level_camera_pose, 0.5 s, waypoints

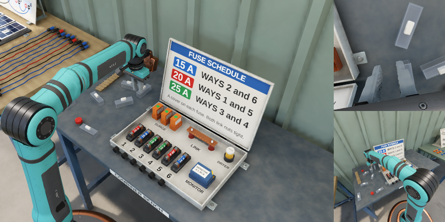R -140 953 1119, 0 100 -1, -78 0 62, 24. Camera 1032, -1 70 71, 100 1 0
R465738530500600499422500562024

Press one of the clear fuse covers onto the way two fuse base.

R469741547500600500422500562024
